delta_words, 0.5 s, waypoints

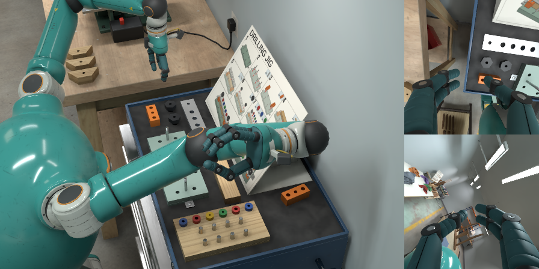R 3 834 824, -88 -22 -43, 6 -93 35, 14, tips 0 -16 145, 12 15 146, -12 15 146. L -149 1186 1547, 1 100 1, 36 0 -93, 43, tips 0 31 145, 12 -29 147, -12 -29 147. Base. Camera 1313, -1 69 73, 100 2 0

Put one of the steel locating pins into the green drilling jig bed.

R left 3 up 7 away 57 tipnear 30 cw 22 tipleft 4 open 1t500500500i500500500m500500500 L right 0 open 1t500501500i500500500m500500500 B500500500
